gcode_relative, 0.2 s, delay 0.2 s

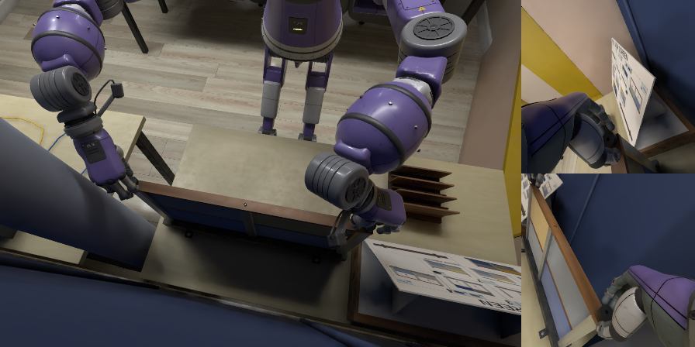R 608 -295 1070, 1 0 -100, 84 54 1, 28, tips 15 25 124, 24 68 125, 6 69 126, -10 40 66. L 612 226 1069, 0 0 -100, 17 -99 0, 29, tips 15 -25 125, 24 -69 126, 6 -69 125, -10 -40 66. Base. Camera 799 63 1657, -40 -12 -91, -20 98 -4

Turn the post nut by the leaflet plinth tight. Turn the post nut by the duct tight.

T1 G91 G1 X-0.2 Y0.0 Z0.5 A0.1 B-0.1 C-0.8 S25.8
T1 M100 (thumb) -0.1 2.5 0.0
T1 M100 (index) 0.0 -1.1 0.0
T1 M100 (middle) 0.0 -3.8 -1.0
T2 G91 G1 X0.1 Y0.1 Z-0.3 A0.0 B-0.1 C-1.0 S25.4
T2 M100 (thumb) -0.1 -3.9 0.7
T2 M100 (index) 0.0 4.1 0.0
T2 M100 (middle) 0.0 2.5 0.0
